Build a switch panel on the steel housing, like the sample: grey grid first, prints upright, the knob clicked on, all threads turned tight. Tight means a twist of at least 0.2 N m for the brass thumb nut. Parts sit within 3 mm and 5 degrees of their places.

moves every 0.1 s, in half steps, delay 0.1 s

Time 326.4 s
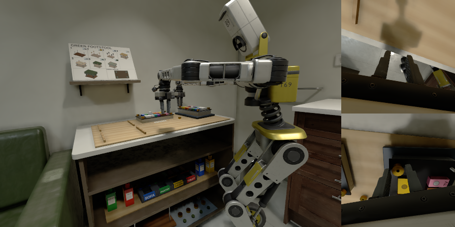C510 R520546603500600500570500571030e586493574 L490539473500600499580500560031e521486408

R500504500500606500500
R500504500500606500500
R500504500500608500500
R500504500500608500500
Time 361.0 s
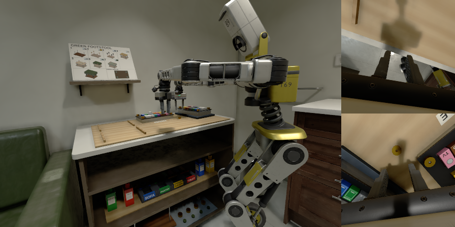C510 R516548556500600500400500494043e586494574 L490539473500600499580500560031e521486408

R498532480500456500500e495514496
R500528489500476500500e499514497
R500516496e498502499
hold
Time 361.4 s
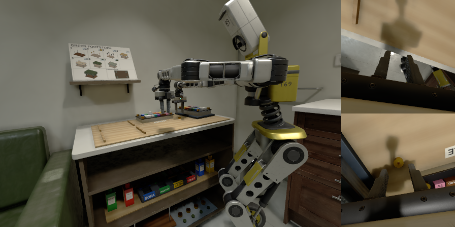C510 R515554551500600500409500459043e584496573 L490539473500600500580500560031e521486408

hold
hold
hold
R500512500
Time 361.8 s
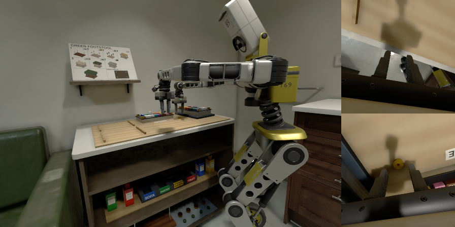C510 R515554551500600500409500459043e584496573 L490539473500600499580500560031e521486408

R500526500
R500534500
R500532500
R500524500
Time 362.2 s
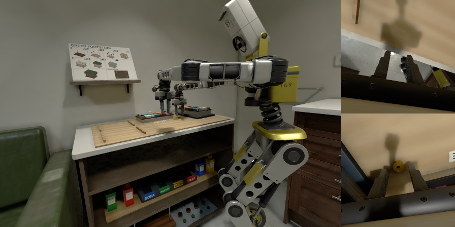C510 R515558551500600500409500459043e584498573 L490539473500600499580500560031e521486408

R500516500
R500508500
hold
hold
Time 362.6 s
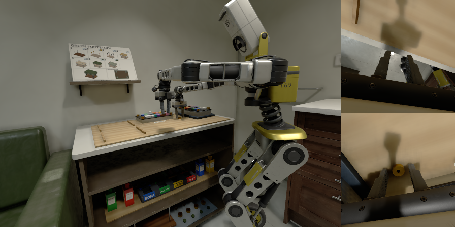C510 R515563551500600500409500459043e584499572 L490539473500600499580500560031e521486408

R500500500500500500460
R500500500500500500460
R500500500500500500475
hold
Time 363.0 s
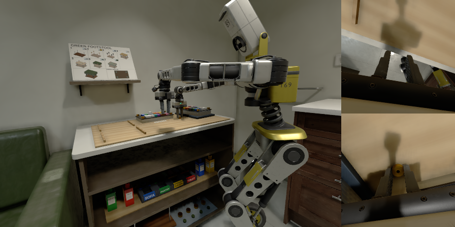C510 R515563551500600500409500459023e584499572 L490539473500600499580500560031e521486408

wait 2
R500492500
R501482503
R505466513
R512452529
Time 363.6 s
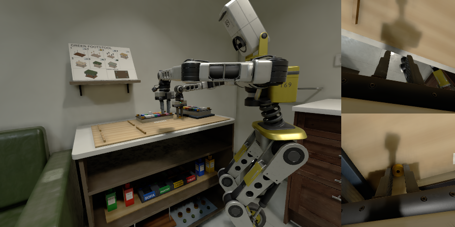C510 R516560551500600500409500459023e584498573 L490539473500600499580500560031e521486408

R522442552
R531436571
R539438585
R541442590500498500500
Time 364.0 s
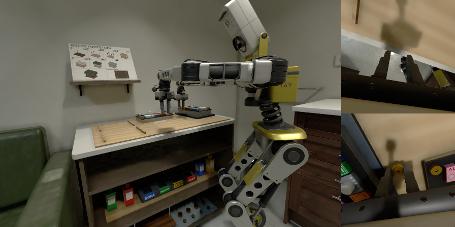C510 R521547564500600500409500459023e591494576 L490539473500600499580500560031e521486408

R541448595
R541454595
R543466600
R544476603
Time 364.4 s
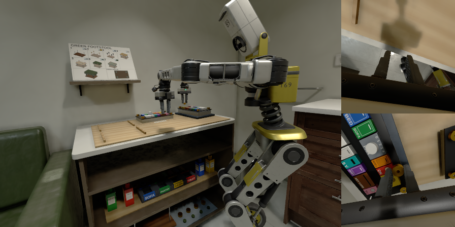C510 R530536584499600499409499458023e601491578 L490539473500600500580500560031e521486408

R545482605
R544484603
R543490600
R540500592
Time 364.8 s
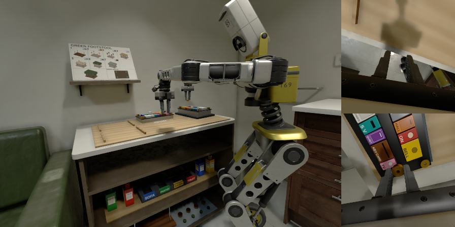C510 R540533607500600499409499458023e605490579 L490539473500600500580500560031e521486408

R527512565503498499500
R513520536
R505516515
hold
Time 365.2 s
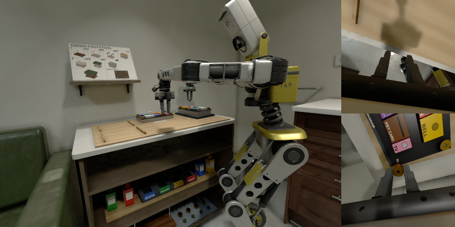C510 R545535619500600500409500458023e605490579 L490539473500600499580500560031e521486408

hold
hold
R500508500
R501518498
R499530497
